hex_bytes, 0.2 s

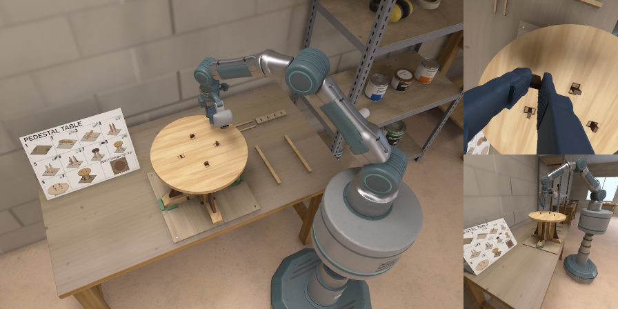R -49 1143 1068, 6 100 3, 40 0 -92, 14. Base. Camera 2247, 2 79 62, 100 -2 0

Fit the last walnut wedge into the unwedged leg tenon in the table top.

5C995C7FA7D37CF7E3E22800800800
